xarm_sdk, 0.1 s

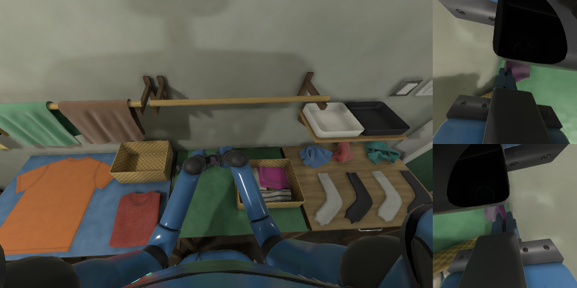R 590 -43 925, 63 27 -73, 74 8 67, 11. L 582 35 924, 68 -14 -72, -73 -8 -67, 4. Base. Head -3 52. Camera 106 -4 1626, 62 -3 -78, -5 -100 0
right.set_servo_cartesian([590.1, -43.1, 925.0, 137.3, -8.6, 104.1])
right.set_gripper_position(97)
left.set_servo_cartesian([581.6, 34.7, 924.1, -137.0, -9.0, -92.0])
left.set_gripper_position(34)
base.move(0.0, 0.0, 0.0)
head.move(-3.0, 51.6)

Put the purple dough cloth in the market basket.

right.set_servo_cartesian([604.2, -57.3, 925.9, 134.9, -8.4, 102.2])
right.set_gripper_position(74)
left.set_servo_cartesian([597.6, 21.2, 925.5, -134.2, -8.6, -94.6])
left.set_gripper_position(47)
base.move(0.1, 0.0, 0.0)
